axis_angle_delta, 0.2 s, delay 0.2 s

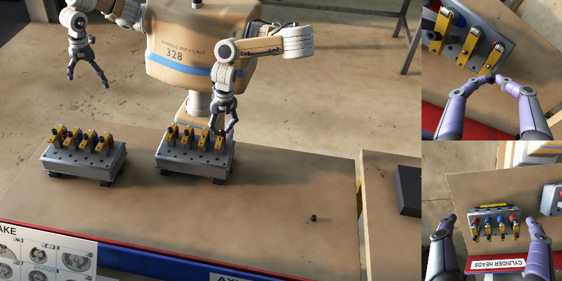R 324 -306 299, 0 0 -100, 0 100 0, 126, tips 0 -74 146, 0 74 147. L 319 204 209, 0 0 -100, -67 75 0, 10, tips 0 13 146, 0 -14 146. Base. Camera 1322 510 1142, -69 -24 -68, -34 94 1

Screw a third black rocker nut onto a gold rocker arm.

right position: 0.0 -0.1 0.0; thumb: 0.0 0.0 0.0; index: 0.0 0.0 0.0
left position: 0.6 -6.7 -0.3; rotation: 0.00 -0.01 1.00 14.5; gripper: 0.0; thumb: 0.0 -1.4 -0.7; index: 0.0 2.1 -1.0
base: 0.0 0.0 0.0
